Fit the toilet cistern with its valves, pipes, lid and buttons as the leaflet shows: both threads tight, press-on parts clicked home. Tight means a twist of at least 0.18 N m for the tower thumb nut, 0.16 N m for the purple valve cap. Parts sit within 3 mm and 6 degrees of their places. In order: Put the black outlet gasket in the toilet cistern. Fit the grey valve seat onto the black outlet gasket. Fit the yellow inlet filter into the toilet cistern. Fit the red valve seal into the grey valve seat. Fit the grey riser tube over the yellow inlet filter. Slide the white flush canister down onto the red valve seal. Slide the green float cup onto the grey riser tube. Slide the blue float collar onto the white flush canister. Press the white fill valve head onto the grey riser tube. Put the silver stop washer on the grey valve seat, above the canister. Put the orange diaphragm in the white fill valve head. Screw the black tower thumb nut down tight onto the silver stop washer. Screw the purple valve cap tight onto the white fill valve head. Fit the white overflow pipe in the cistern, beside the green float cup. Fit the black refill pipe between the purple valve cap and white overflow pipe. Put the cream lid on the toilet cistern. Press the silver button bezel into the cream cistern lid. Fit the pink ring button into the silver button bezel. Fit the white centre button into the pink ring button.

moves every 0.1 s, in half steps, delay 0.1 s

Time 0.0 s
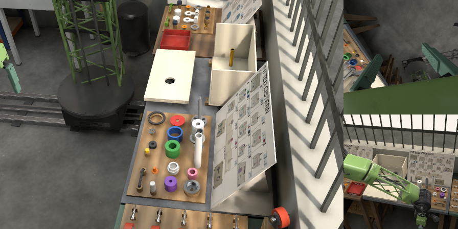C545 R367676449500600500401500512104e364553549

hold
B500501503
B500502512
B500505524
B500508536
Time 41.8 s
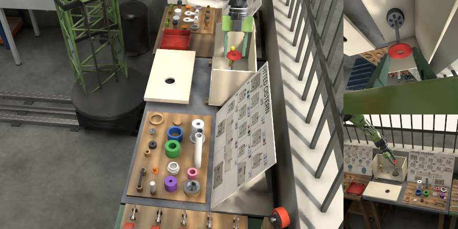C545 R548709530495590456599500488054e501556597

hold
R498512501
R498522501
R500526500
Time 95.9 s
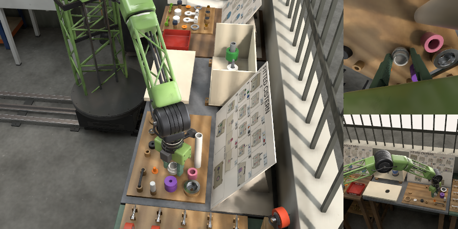C545 R491754433500600500580500440039e456628524

hold
hold
hold
hold
R500474500
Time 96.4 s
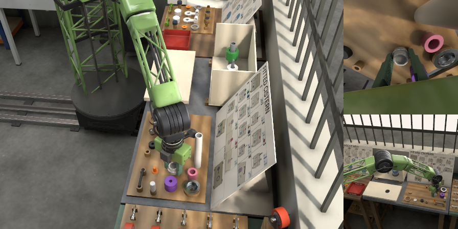C545 R491754433500600500580500440037e456628524

R500446500
R501416502
R501404502
R500392500
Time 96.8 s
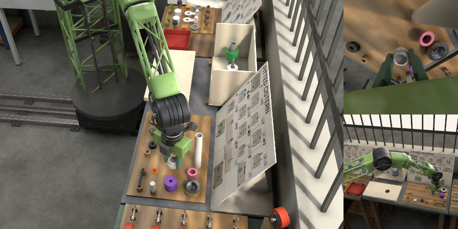C545 R491744433500600500580499440037e455620525

R499392503
R502396508
R508402520
R520416542
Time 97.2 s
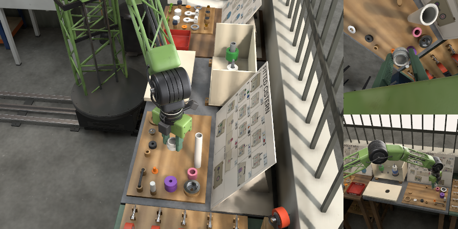C545 R492721434500600500580499440037e454605530

R530434566
R537454584
R542470593
R544486597
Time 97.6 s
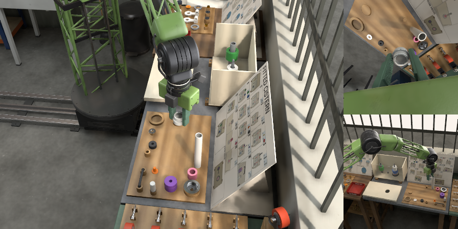C545 R498706447500600499580499440037e457586540

R543494599
R543496599
R546498600
R545500598
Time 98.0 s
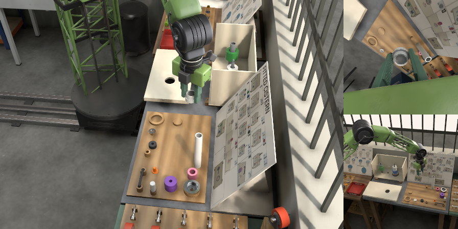C545 R507704468500600499580499440037e463573552

R543498599
R543496599
R546496600
R546498600
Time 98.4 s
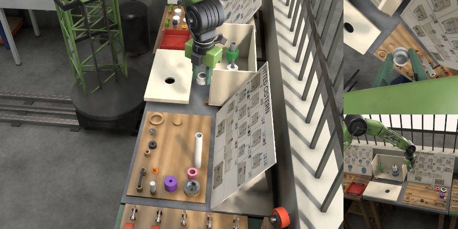C545 R517703490500600499580499440037e470563563

R543498599
R543498599
R545498598
R544498601
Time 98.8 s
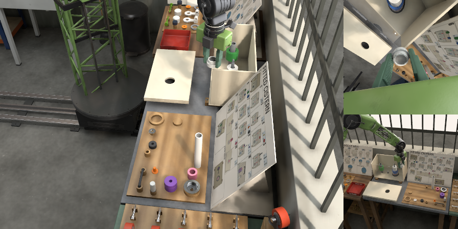C545 R527703512500600499580499440037e478556575

R543498599
R543496599
R545498598
R545500598
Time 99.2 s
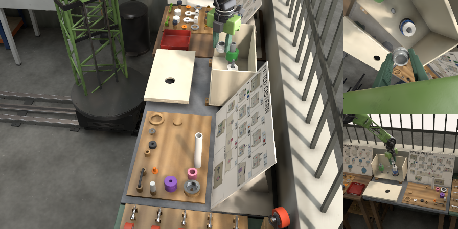C545 R537703534500600499580499440037e485550587

R545502598
R543512599
R542526593
R535542574
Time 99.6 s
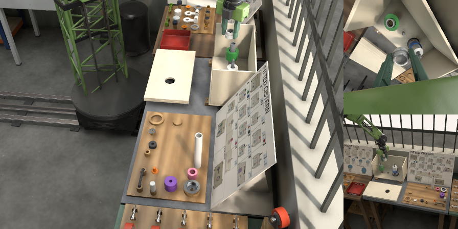C545 R547703555500600499580499440037e493548600

R525554552
R513554529
R505542513
R499524503
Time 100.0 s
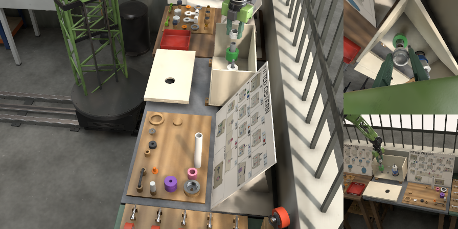C545 R552714567500600500580500440037e502553604

hold
hold
hold
R500512500
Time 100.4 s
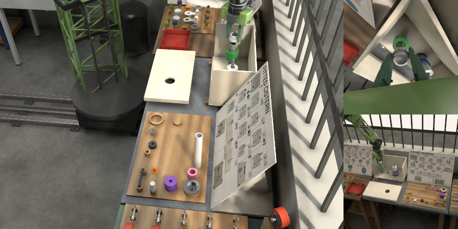C545 R552717568500600500580500440037e503555603

R500524500
R500526500
R500522500
R500518500
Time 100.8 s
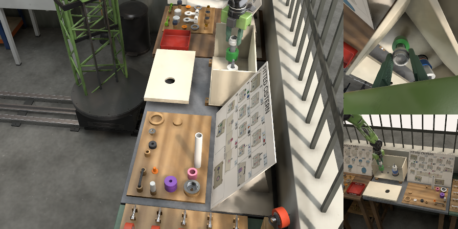C545 R552721568500600500580500440037e505557602

R502518499
R500518500
R500520500
R500526500
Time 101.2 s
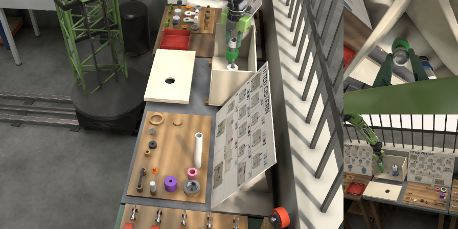C545 R552724568501600500580499440037e507560601

R500532500
R500534500
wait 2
R500516500
R500500500
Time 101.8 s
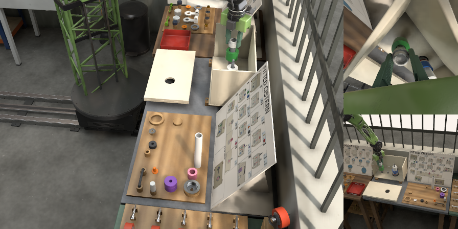C545 R552724568501600500580499440037e507560601

R500498500
R500496500
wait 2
R500496500500500500512
hold
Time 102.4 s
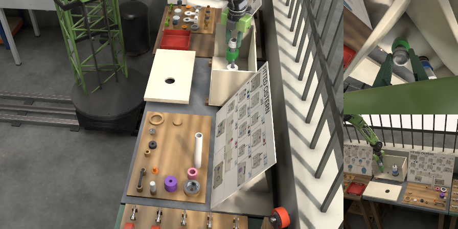C545 R552724568500600500580499440037e506559601

hold
hold
R500490500
R500466500
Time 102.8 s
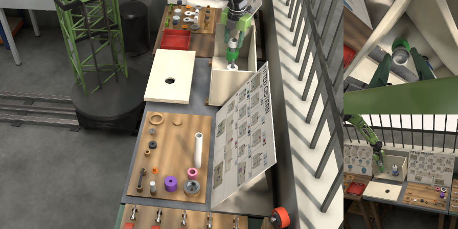C545 R552723568501600500580499440050e506559601

R496442497
R494426492
R484426482501500502490
R470434464
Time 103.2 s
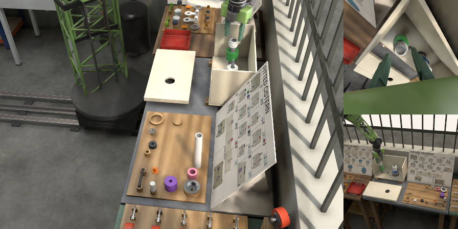C545 R552712567501600500580499440050e501551604

R454452443
R439472428
R432488423
R430502419
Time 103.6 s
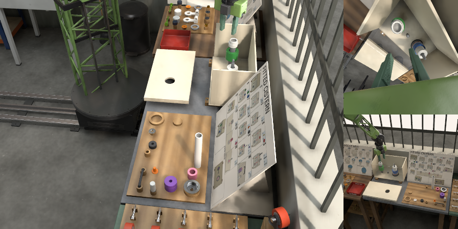C545 R542701556500600500580500440040e490545600

R430510419
R432512418
R430512419
R430512419
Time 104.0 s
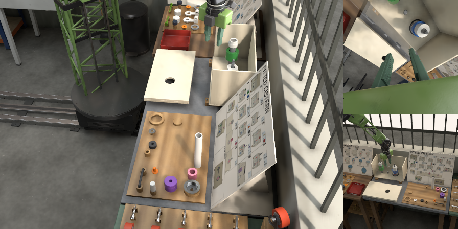C545 R527702538500600500580500440040e480546589

R432512418
R432512418
R430514419
R430512419
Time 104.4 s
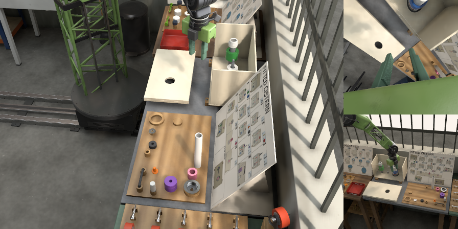C545 R512705521500600500580500440040e471549577

R430512419
R430512419
R432514418
R433514420
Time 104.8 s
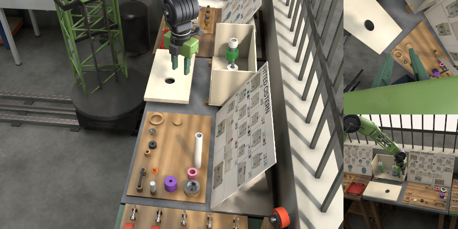C545 R496708503500600500580500440040e461554565

R433520420
R434528422
R439540426
R444556437
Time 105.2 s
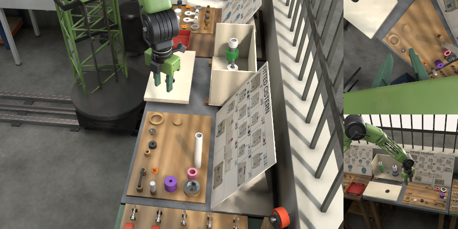C545 R482712486500600500580500440040e451561554

R459576452
R475592470
R491594487
R495588496
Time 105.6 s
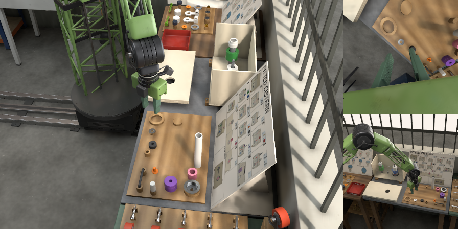C545 R472728475500600500580500440040e447574543

R499574498
R500556500
R501534502
R500512500
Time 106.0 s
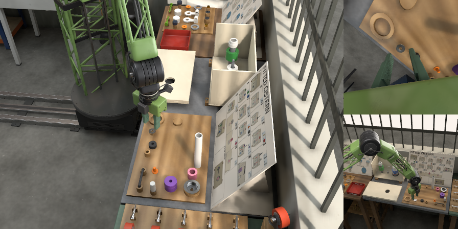C545 R472744474500600500580500440040e449586537

hold
hold
R500520500
R500538500
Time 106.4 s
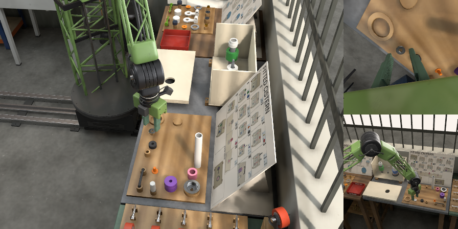C545 R472746474500600500580500440040e449587536

R500540500
R500528500
R500514500
hold
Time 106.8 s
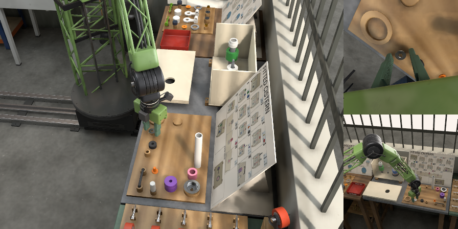C545 R472753474500600500580500440040e450593534

hold
R498500501500500500474
hold
hold
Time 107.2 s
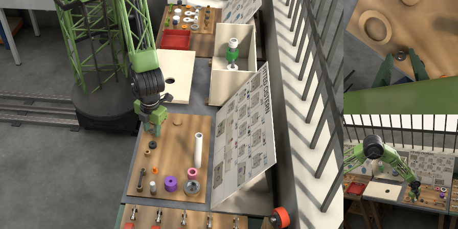C545 R472754474500600500580500440036e450593533

hold
hold
hold
hold
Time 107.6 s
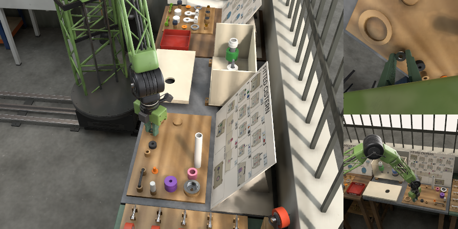C545 R472754474500600500580500440023e450593533

hold
R500474500
R500446500
R501418502
R503406501
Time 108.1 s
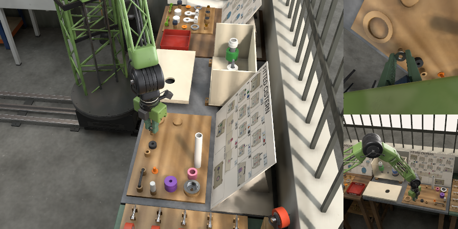C545 R472748474500600500580500440023e449589535

R506398503
R513398511
R531408524
R550422539
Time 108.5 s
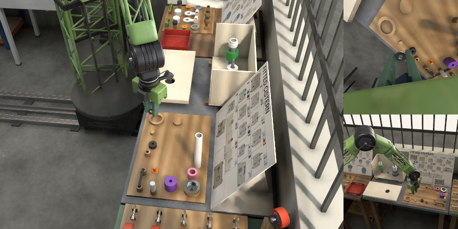C545 R473727475500600500580500440023e447574544

R567438551
R574454556
R580468562
R584476565
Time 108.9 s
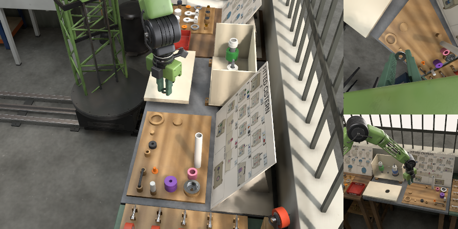C545 R487713486500600500580500440023e454562555

R585478564
R583480563
R583482563
R584482565
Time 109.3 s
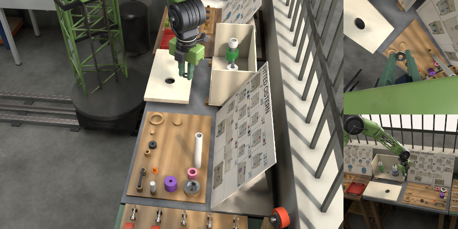C545 R505708499500600500580500440023e465558565

R584482565
R584480565
R585482564
R585486564
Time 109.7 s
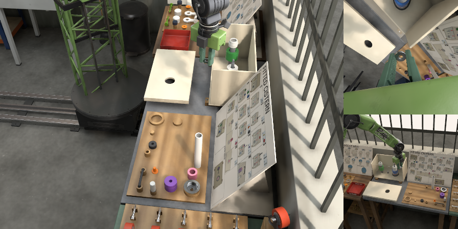C545 R523704513500600500580500440023e476555575

R583496563
R576508559
R564530548
R545546535
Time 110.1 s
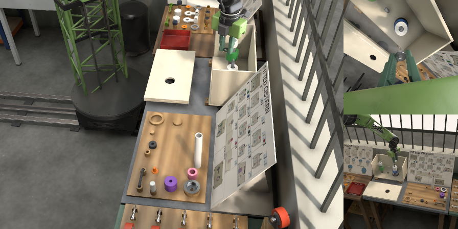C545 R541703527500600500580500440023e487555584

R526548520
R511540508
R501522502
R500508500
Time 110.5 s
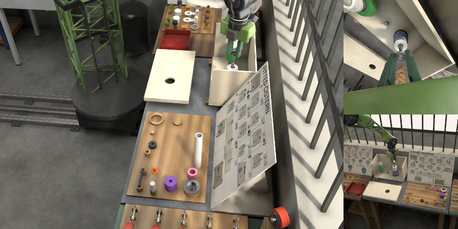C545 R548712532500600500580500440023e494561584

hold
hold
R500512500
R500522500
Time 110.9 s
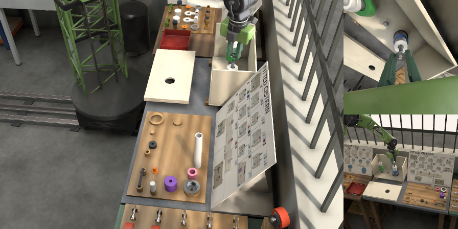C545 R548713532500600500580500440023e494561584

R500524500
R500518500
R500514500
R500516500
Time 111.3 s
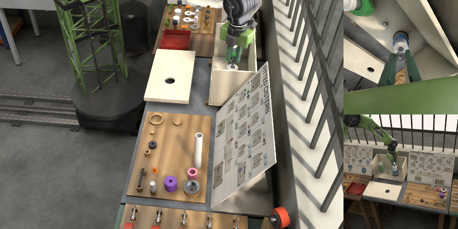C545 R548717532500600500580500440023e496564583

R500516500
R500516500
hold
hold
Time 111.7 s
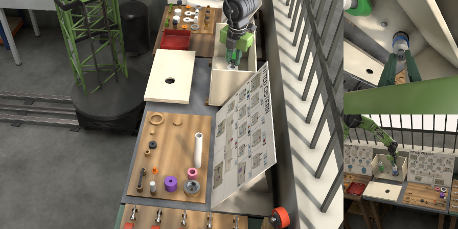C545 R548721532500600500580500440023e497567582

R500500500
hold
R500500500500500500513
hold
hold
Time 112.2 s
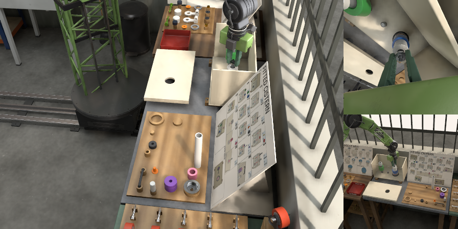C545 R548721532500600500580500440023e497567582

hold
R500496500
R500474500
R500448500
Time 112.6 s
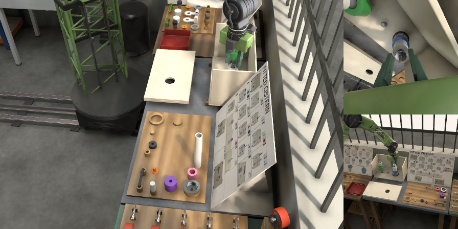C545 R548721532500600500580500440036e497567582

R499424498
R495414494
R484422479
R472442460500500500488
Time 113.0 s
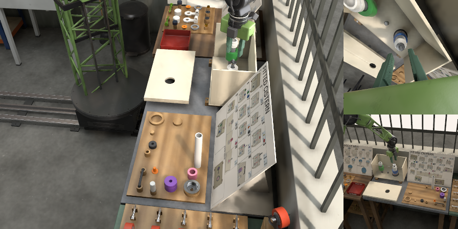C545 R548706531500600500580500440036e492557586

R457472439
R447492424
R440512416
R442526415
